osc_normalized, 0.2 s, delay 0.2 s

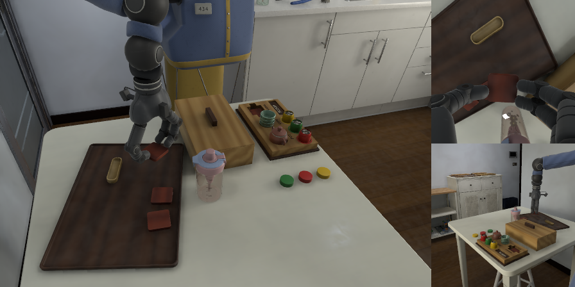R 753 -379 109, 1 0 -100, -61 79 0, 45, tips 0 -36 160, 15 32 160, -15 32 160. Camera 1389 -462 636, -73 29 -62, 34 94 3

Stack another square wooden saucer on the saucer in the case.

[-0.139, 0.279, 0.035, 0.000, -0.011, -0.119, 0.61, 0.000, 0.000, 0.000, 0.000, 0.000, 0.000, 0.000, 0.000, 0.000]
